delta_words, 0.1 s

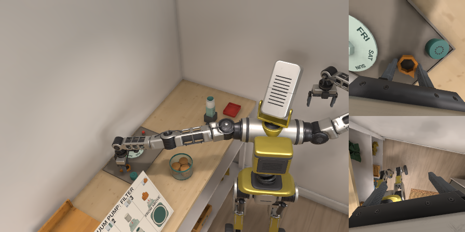R 687 1251 1321, 0 100 0, 99 0 -14, 110. L -420 1508 1164, 0 100 0, -10 0 -100, 49. Base. Camera 1541, -6 69 72, 100 9 0

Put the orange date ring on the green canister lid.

R right 0 L right 2 up 27 away 8 ccw 5 close 10
